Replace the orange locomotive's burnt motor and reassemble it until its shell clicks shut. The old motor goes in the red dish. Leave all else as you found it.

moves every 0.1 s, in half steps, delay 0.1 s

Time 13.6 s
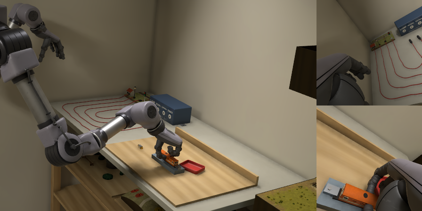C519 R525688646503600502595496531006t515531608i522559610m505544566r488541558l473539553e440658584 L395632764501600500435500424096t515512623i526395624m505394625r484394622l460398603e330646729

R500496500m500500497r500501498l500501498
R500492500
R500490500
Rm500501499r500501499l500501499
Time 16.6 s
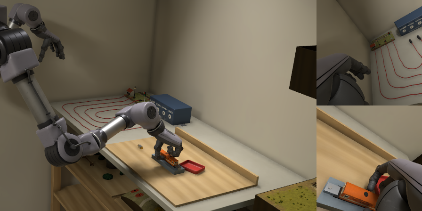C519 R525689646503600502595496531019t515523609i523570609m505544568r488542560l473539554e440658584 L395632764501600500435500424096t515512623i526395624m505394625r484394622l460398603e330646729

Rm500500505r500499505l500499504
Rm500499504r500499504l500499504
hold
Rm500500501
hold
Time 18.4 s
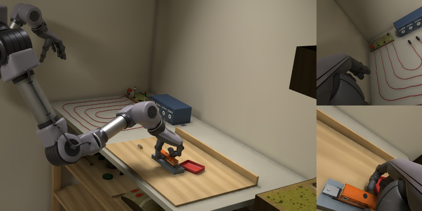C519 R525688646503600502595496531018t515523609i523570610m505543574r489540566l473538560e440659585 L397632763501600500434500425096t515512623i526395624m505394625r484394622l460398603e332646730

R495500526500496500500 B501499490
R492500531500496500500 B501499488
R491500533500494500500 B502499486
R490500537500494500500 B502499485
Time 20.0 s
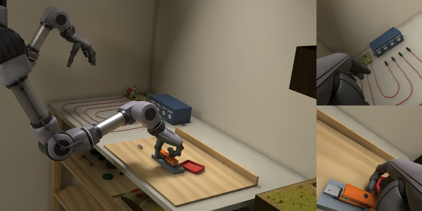C519 R525688646503600502595496532018t515523609i523570610m505543574r489540566l473538560e430662604 L432632749501600499419500442096t515512623i526395624m505394625r484394622l460398603e361646731

R486500556500490500500 B503498476
R486500556500490500500 B503498477
R486500553500492500500 B503498478
R486502553500492500500 B503498478
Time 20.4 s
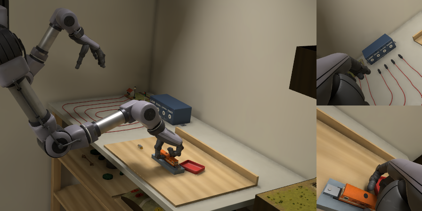C519 R525688646503600502595496531018t515523609i523570610m505543574r489540566l473538560e428660608 L442632743500600499415500448096t515512623i526395624m505394625r484394622l460398603e370646730

R489500550500492500500 B503498479
R489498547500492500500 B503498480
R489500544500492500500 B502498481
R490502540500492500500 B502498482
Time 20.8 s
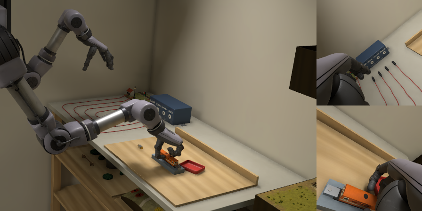C519 R525688646503600502595496531018t515523609i523570610m505543574r489540566l473538560e427659610 L449632738500600499412500452096t515512623i526395624m505394625r484394622l460398603e376646730

R491500536500494500500 B502498484
R493498537500494500500 B502499486
R492500531500494500500 B502499488
R492502529 B502499489
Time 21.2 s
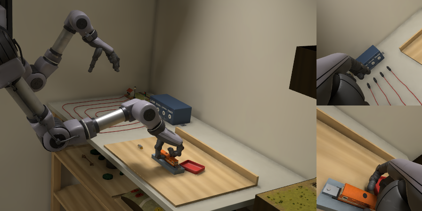C519 R525688646503600502595496532018t515523609i523570610m505543574r489540566l473538560e426657612 L456632733500600499410500457096t515512623i526395624m505394625r484394622l460398603e383646728

R496500521500496500500 B501499490
R496500516 B501499492
R495500511 B501499494
R497500509500498500500 B500500496
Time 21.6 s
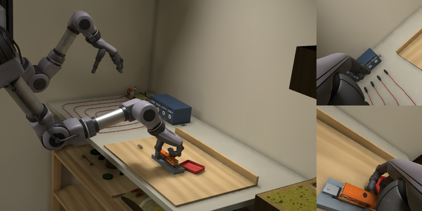C519 R525688646503600502595496531018t515523609i523570610m505543574r489540566l473538560e426657613 L459632730500600499409500459096t515512623i526395624m505394625r484394622l460398603e387646727

R500500506
hold
hold
hold
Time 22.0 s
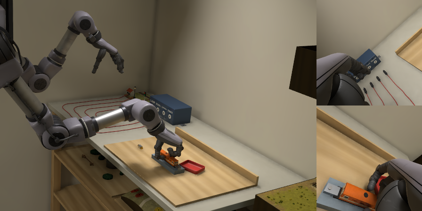C519 R525688646503600502595496532018t515523609i523570610m505543574r489540566l473538560e426656613 L459632730501600499409500459096t515512623i526395624m505394625r484394622l460398603e387646727

hold
R500500500 Lt501500500i500499500
Lt524485503i501491496m500495499r500499500
Lt552455494i502480490m500483497r499490497l499497498
Lt557427475i504465476m500470490r498479491l499494496
Lt527413457i504469475m500464481r497475486l497486489
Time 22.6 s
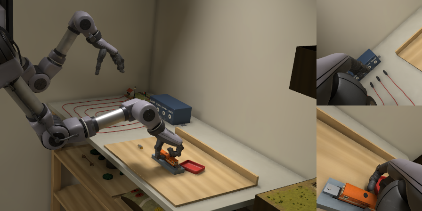C519 R525688646503600502595496532018t515523609i523570610m505543574r489540566l473538560e426656613 L459632730501600499409500459088t557484622i527381618m505381623r483387620l460397603e387646727

Lt492429459i502484484m500473482r497475482l496481482
Lt479459476i501495494l497486487
Lt486485492i500500499m500497497r500496496l499496496
Lt493498502i499505506m500515512r501505504l500498498
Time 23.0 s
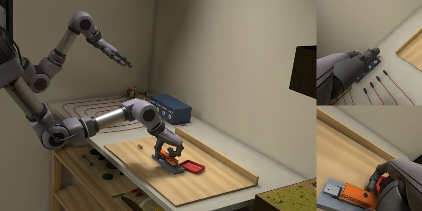C519 R525688646503600502595496532018t515523609i523570610m505543574r489540566l473538560e426656613 L459632730501600499409500459035t566403578i530358598m505349605r480359602l456381589e387646727

Lt492507510i498516515m500566521r504534519l503514510
Lt486514515i497522518m500603488r508584506l512554515
Lt478519514i497524515m500585450r508595463l516580487
Lt482514508i498515508m500540442r504560438l512563458
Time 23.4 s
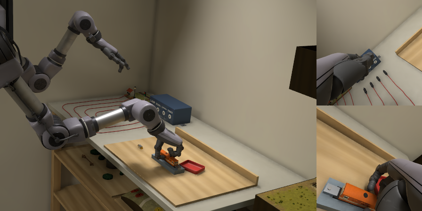C519 R525688646503600502595496532018t515523609i523570610m505543574r489540566l473538560e426656613 L459632730501600499409500459000t553406586i528372612m505420623r485403621l461402602e387646727

Lt487505500i499509504l505526454
Lt494504501
Lt497503501m500500497r500499496
Lt499502501l500500497
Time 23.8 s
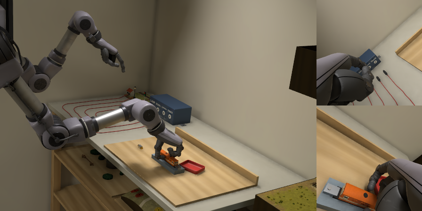C519 R525688646503600502595496532018t515523609i523570610m505543574r489540566l473538560e426656613 L459632730501600499409500459000t533420593i527389621m505460565r489463560l473464556e387646727

Lt500501501r500500499
L500500497499498499500
L503502494494498497500
L504502493493496496500
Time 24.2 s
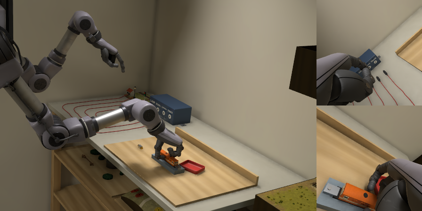C519 R525688646503600502595496532018t515523609i523570610m505543574r489540566l473538560e426656613 L460632730501600498409500459000t533422595i527389621m505460564r489463559l473464554e386646727

L504502490491496495500
L505502486489494495500
L507502484487492493500
L507502481483492492500
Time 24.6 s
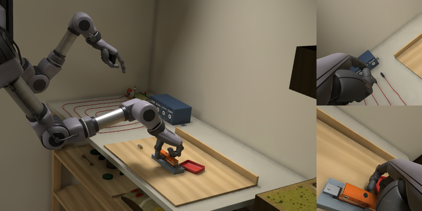C519 R525688646503600502595496532018t515523609i523570610m505543574r489540566l473538560e426656613 L461632727505599491411501455000t533422595i527389621m505460564r489463559l473464554e386647726

L506504479481492491500
L508504477479490491500
L508500474474488489500
L508500471471488489500
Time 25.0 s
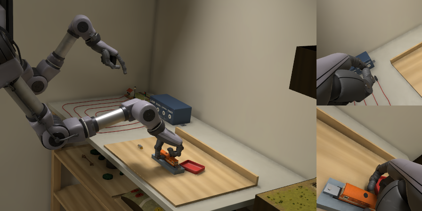C519 R525688646503600502595496532018t515523609i523570610m505543574r489540566l473538560e426656613 L463632722513596477414500449000t533422595i527389621m505460564r489463559l473464554e384649726

L508500469470488491500
L508498466467486491500
L506494464463484490500
L505492463457484490500
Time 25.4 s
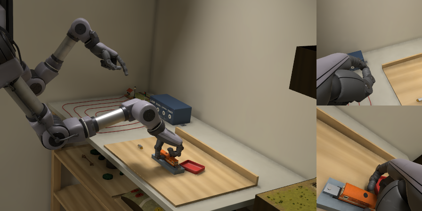C519 R525688646503600502595496532018t515523609i523570610m505543574r489540566l473538560e426656613 L465632715522589460419494442000t533422595i527389621m505460564r489463559l473464554e382651724

L503490462453486491500
L503488459450484491500
L500484459447484494500
L499480458440484496500
